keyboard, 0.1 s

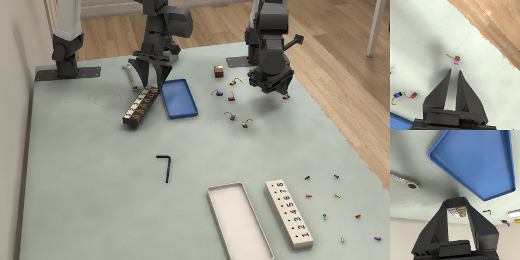R -131 687 1178, -18 86 -47, 95 2 -32, 40. L 228 696 1165, 10 99 11, 64 2 -77, 17. Camera 731, -1 58 82, 100 2 0

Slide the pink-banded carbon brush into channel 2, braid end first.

R> a7 f5 w5 e4 x4 L> s1
